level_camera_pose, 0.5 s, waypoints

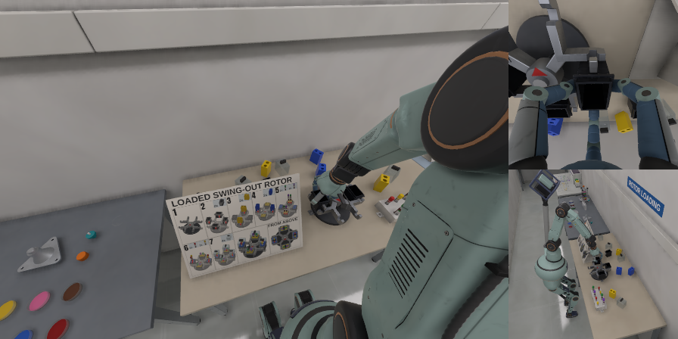R 259 562 388, -7 98 20, -96 -12 25, 47, tips 0 -32 146, 27 16 146, -26 17 146. Base. Camera 683, 0 73 69, 100 0 0
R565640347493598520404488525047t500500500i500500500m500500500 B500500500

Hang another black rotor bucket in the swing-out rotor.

R565648347493598520404488525032t500504499i494496498m505498498
